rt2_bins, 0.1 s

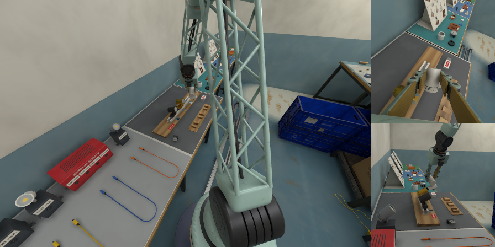R 818 -378 186, 40 -42 -81, -64 -77 8, 44. Base. Head -32 45. Camera 49 167 716, 60 -38 -70, -53 -85 0

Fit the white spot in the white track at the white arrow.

0 140 127 126 136 120 119 205 128 128 128 128 128
